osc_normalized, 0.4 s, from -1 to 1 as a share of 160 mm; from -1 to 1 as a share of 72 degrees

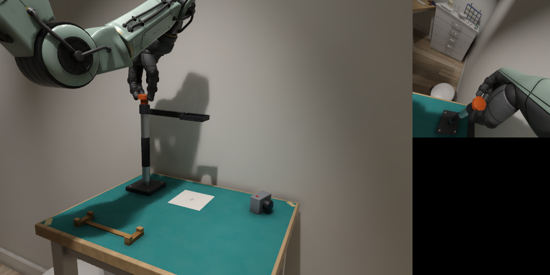R 675 51 291, 0 0 -100, 32 95 0, 33, tips 19 30 149, 31 82 150, 8 82 150, -13 48 80. Camera 36 -457 347, 88 42 -22, 44 -90 3

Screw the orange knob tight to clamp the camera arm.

[-0.005, 0.002, 0.001, -0.004, 0.000, -0.521, 0.77, 0.010, 0.134, -0.045, -0.011, -0.088, -0.021, -0.007, -0.094, -0.026, 0.000, 0.000, -0.026]
